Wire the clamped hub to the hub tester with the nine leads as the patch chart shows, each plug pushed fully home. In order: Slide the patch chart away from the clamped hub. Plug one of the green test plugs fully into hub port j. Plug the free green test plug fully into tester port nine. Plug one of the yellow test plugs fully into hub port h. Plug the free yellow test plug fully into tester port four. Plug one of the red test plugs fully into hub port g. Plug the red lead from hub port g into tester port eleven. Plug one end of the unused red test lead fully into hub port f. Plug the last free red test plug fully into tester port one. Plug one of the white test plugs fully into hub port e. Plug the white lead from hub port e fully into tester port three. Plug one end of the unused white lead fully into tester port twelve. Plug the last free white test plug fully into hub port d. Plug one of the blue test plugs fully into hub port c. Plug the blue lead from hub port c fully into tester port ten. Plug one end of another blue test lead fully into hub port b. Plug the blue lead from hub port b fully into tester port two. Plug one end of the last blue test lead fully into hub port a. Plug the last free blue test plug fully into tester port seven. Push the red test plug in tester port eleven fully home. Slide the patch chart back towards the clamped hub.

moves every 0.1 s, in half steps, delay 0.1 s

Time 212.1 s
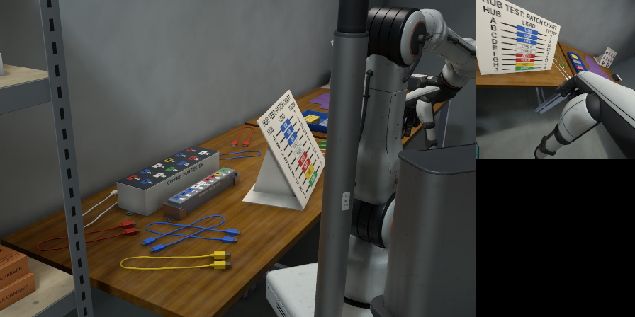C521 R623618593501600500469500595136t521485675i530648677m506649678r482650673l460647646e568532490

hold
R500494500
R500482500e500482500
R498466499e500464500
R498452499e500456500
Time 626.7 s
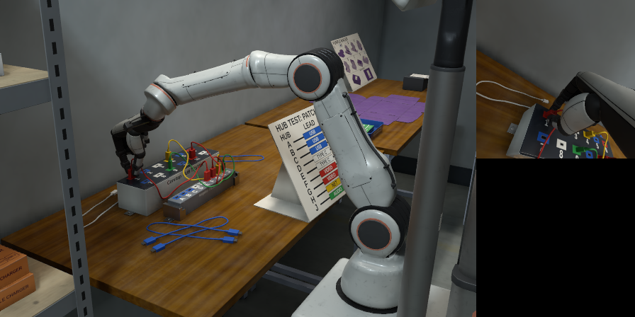C521 R423641600498599514424490564000t521551676i524578679m509564589r486561580l469559573e541556525

Rt500498500i500501500
Rt500498500i500501500
Rt500498500i500501500
R503498501t500495500i499506499m500499502r500499502l500499502
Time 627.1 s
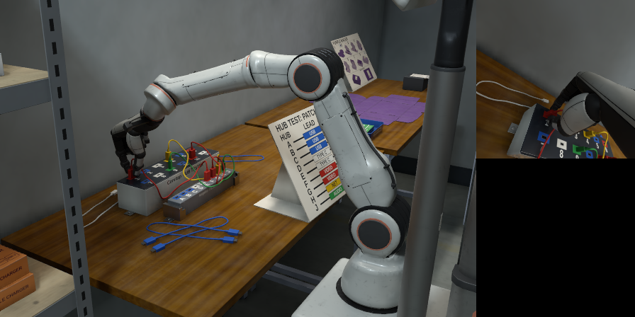C521 R423641600499599514424490564003t520549676i524581679m509564589r486561580l469559573e541556525

R503496501t501493500i498512498m500501505r500500505l500500504
R502492499t501495500m500499507r500497508l500499505
R499486496t501499500i499505500m500498511r500498505l502496506
R498480494i499499501r500499503l502496505
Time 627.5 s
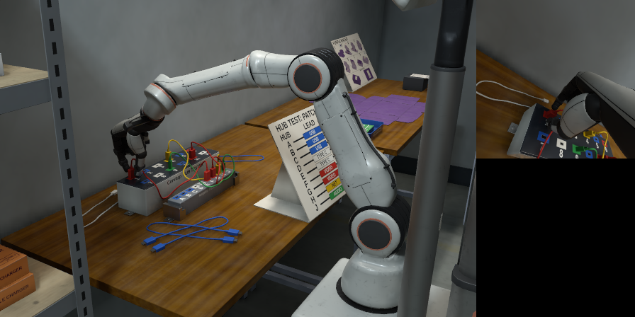C521 R423640600499599513424490564014t521542676i522592677m509564595r486559586l468558577e541556525

R495470493m500501505r500498505l501498504
R494460492m500500503l500501504
R492446488m500500503r500499504l500500502
R491434487r500500503l500500502
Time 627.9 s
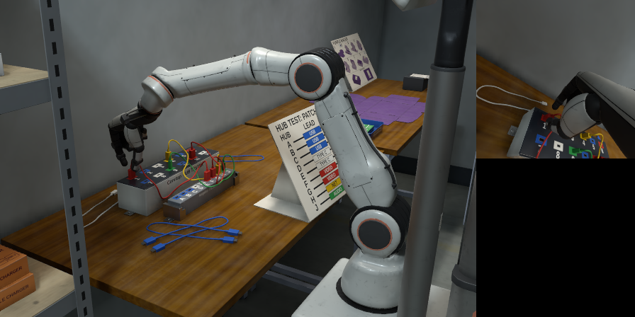C521 R421633598499599514424490564011t521543676i521590678m509562603r486557592l469556583e541556524

R492434488
R496442491m499500501
R499468496
R501488497l501500500
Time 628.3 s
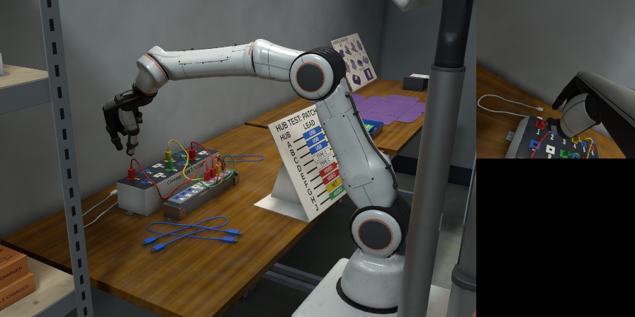C521 R420620596499599514424490564011t521543676i521590678m509562605r486557594l469555584e541556523

hold
hold
R489498481i501500500
R475502459500496500500
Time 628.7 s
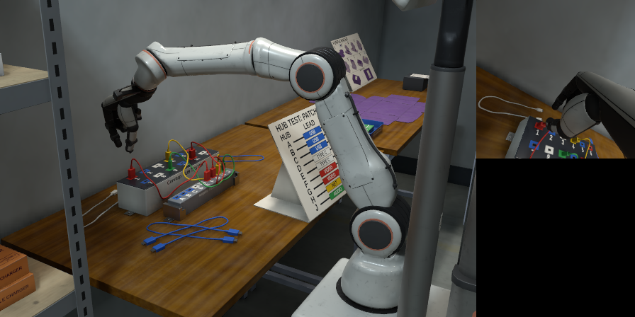C521 R419620596499599514424490564011t521543676i522590678m509562605r486557594l470555584e541556523

R462516444495484496500m499500500
R459534443490472492500
R456554450485458489500
R459564458483448485500
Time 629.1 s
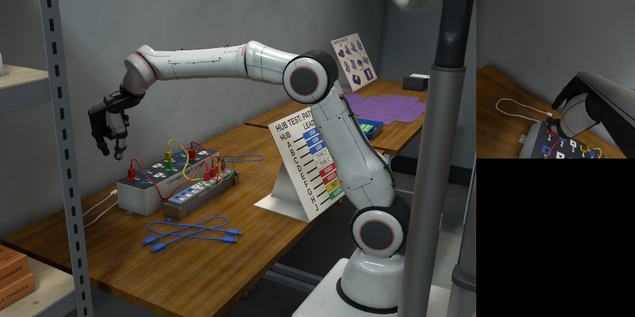C521 R410625583502600509415497552011t521543676i523589678m508562605r486557594l470555584e534560524

R460568462483444482500
R459570460484442480500
R461570464486450483500m499500500
R467570469488460486500i501500500
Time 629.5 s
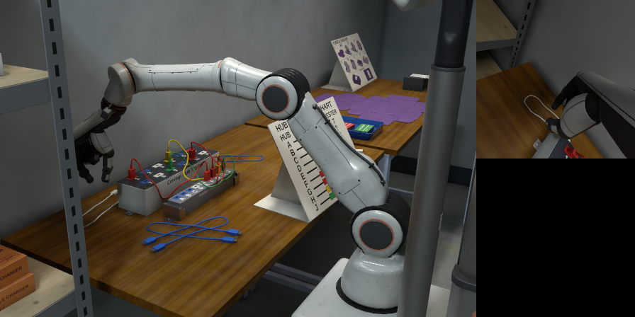C521 R402641575515599502402515513011t521543676i523589678m508562605r486557594l470555584e517576532

R480566477493476493500
R488566486496490498500m499500500
R494554492498498501500i501501500
R497546495
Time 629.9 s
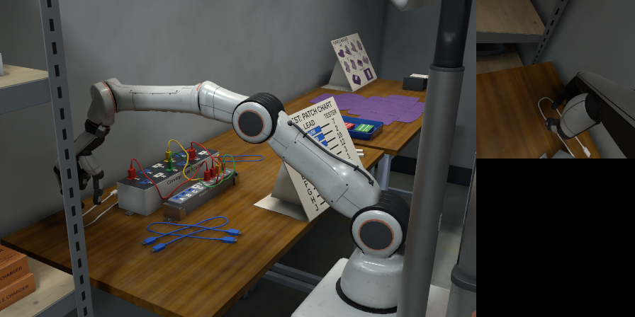C521 R397655570521598501402521497011t521543676i524589678m507562606r486557594l470555584e511584534

R499536498i501501500
R500524500
R503514501
R503508501m499500500
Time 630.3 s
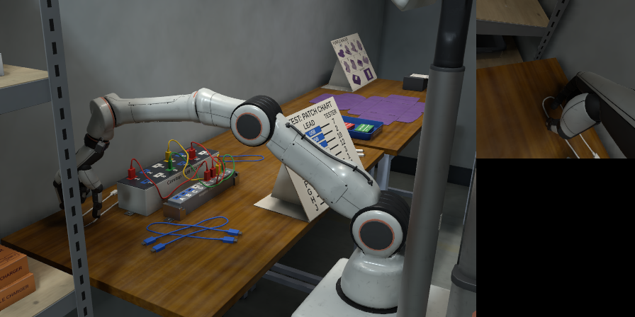C521 R396663570521598500402521497011t521543676i526589678m506562606r486557594l470555584e510585534

R503508501
hold
Ri499503501
Ri498504501
Rm499500500
R508504497i498505501
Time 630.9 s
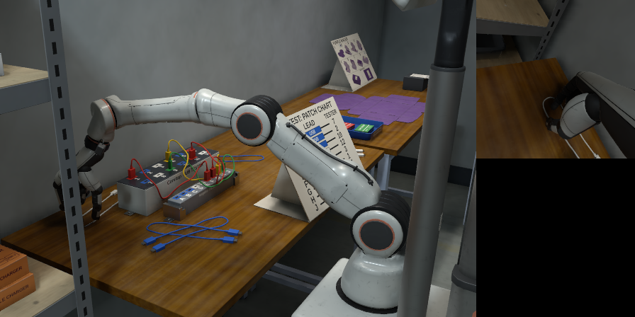C521 R396663570520598500402520497010t521543676i525587677m506562606r486557594l470555584e510585534

R509502492i498505501
R509502484i498505501m498500500
R508502480i498505501
R510502479m497499500
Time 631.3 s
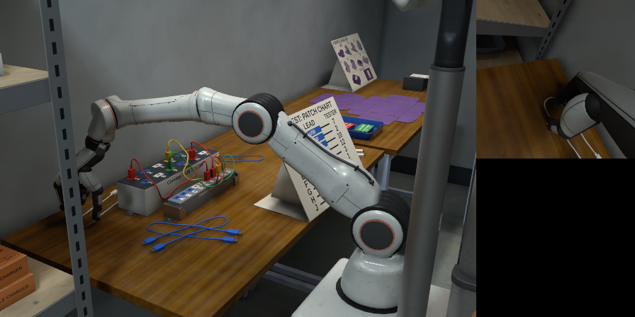C521 R397663568520598500402520497011t521543676i525588678m505562606r486557594l470555584e512582533

R509502477
R509504474i498505501m497500500
R510504472m497500499
R511502470i495506501m498500499
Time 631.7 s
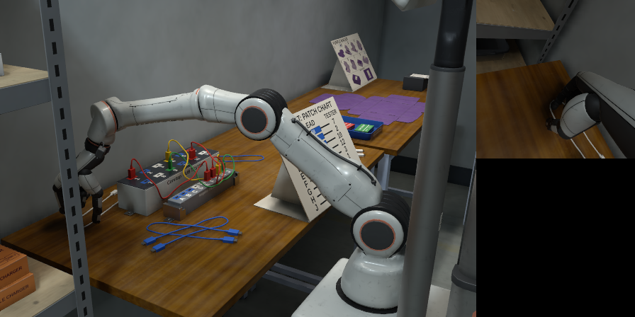C521 R398663563520598501402520497010t521543676i525588678m504562606r486557594l470555584e513579530

R512502468i493507501m500500499
R514504464i491507500m501500500
R516504460i491507500m501500500
R521504457i490506500m501500500
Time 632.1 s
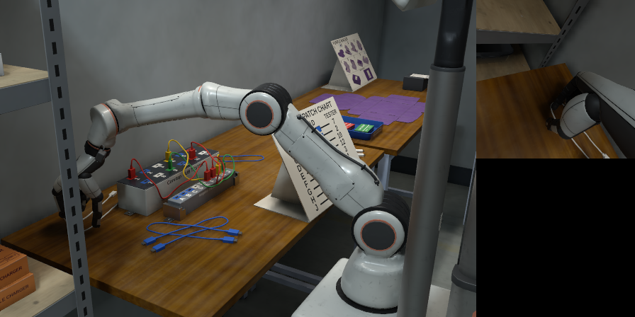C521 R400662556520598501402520497011t521543676i522589678m506562605r486557594l470555584e516574526

R523504453
R527506450i490505500m501500500
R532506447
R538508450i490503499
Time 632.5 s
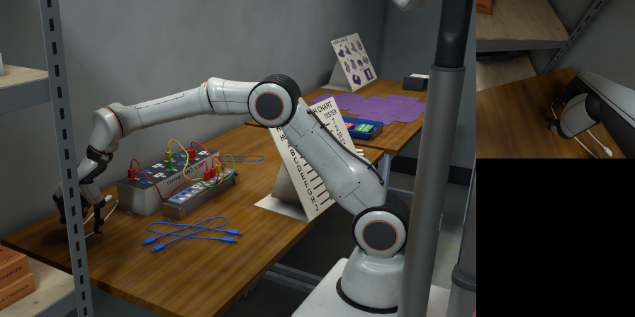C521 R404662546519598501402519497012t521543676i521592679m507562605r486557594l470555584e521568521

R542508452i491501499
R547510456i491500498
R550510459i491499498
R553508461i491498498m501500500
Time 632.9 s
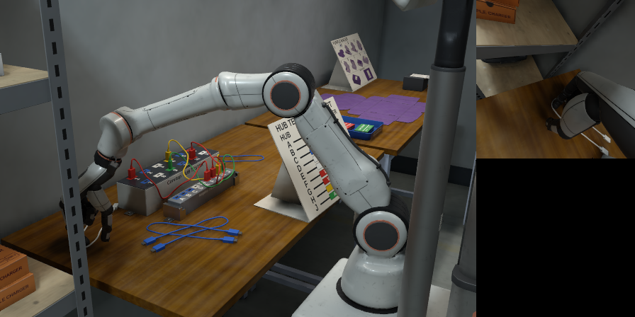C521 R412662537518598501402518497013t521543676i521593679m508562605r486557594l470555584e529561517

R553508464i491498499
R554508466
R556508464i491497498
R558508468i492497498
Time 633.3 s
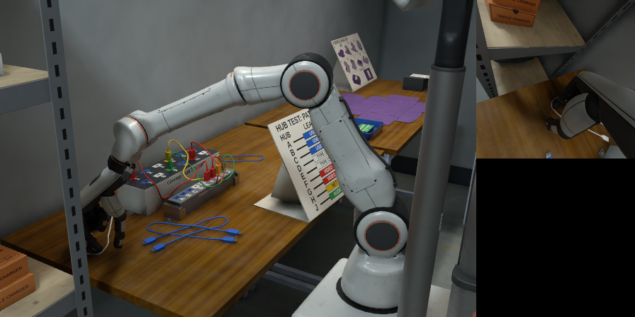C521 R422662529518598501402518497013t521543676i521592679m509562605r486557594l470555584e538555513

R557508471i492497498
R556508472i492497498
R557508471
R560508471
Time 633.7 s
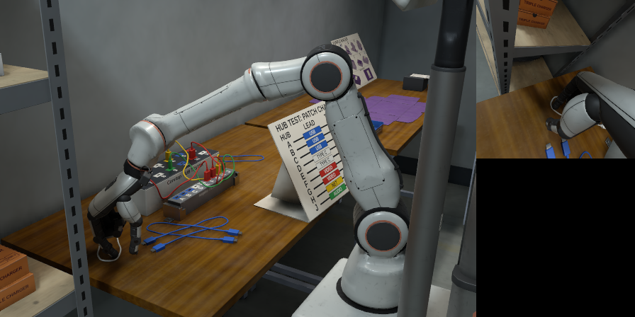C521 R432663523518598501402518497011t521543676i521590678m509562605r486557594l470555584e547551510

R560506474
R558506475i492498499
R554506476
R553506478
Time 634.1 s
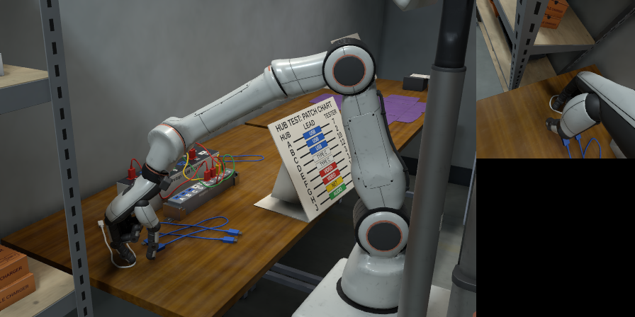C521 R444663517518598501402518497011t521543676i521589678m509562605r486557594l470555584e557548508

R550508481
R546508483
R544508482
R539508486
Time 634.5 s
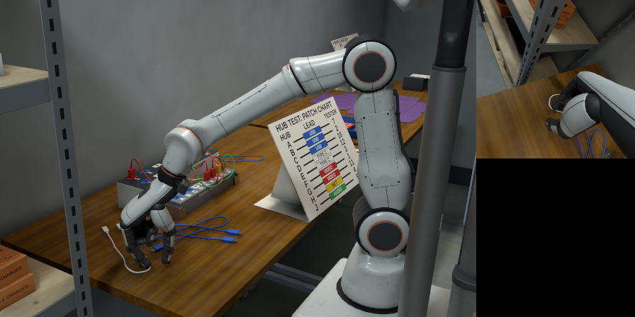C521 R453663513518598501402518497011t521543676i521589678m509562605r486557594l470555584e565546506

R531508489
R520508494i492499498
hold
R507508500
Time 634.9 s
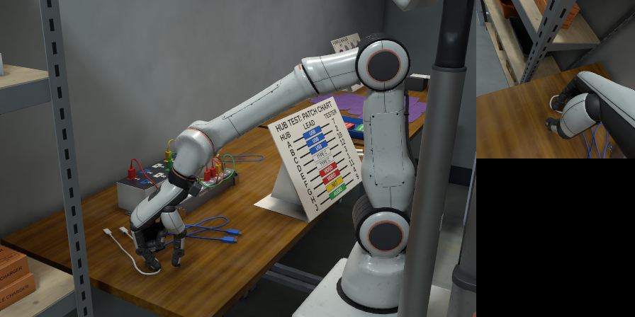C521 R457663511519598500402519497011t521543676i522589678m509562605r486557594l470555584e568546505

R507506500i492500499
hold
hold
hold
R502490503501500497500i498500500
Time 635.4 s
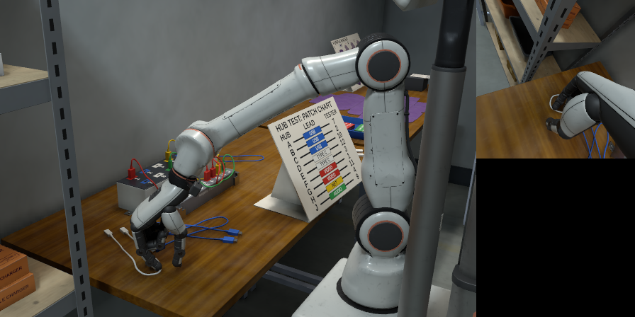C521 R457663511519598500402519497011t521543676i522589678m509562606r486557594l470555584e568546505

R499470506501502497500t500503499i500498499m500500499r500500499
R490446517500518500500t501508498i501493498m500500496r500500496l500501497
R481430530500536500500t501512497i502489497m500499495l501500496
R478426542501552502500t500500501i500500501m500500501r500500501l500500501
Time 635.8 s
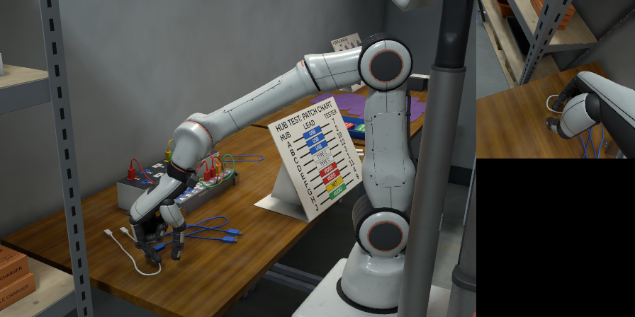C521 R456655513519598498402520506004t522548675i522584676m509562603r486557592l470556583e571546505

R473424550502564503500t499497501i499503501m500500502r500500502l500500502
R473424552504570502500t499494502i499506502m500500504r500501503l500500503
R473430552504572502500t500500501i499500500m500500501r500501500l500500501
R473452550507570503500t501506499i501495499m500500497r500501497l501500498
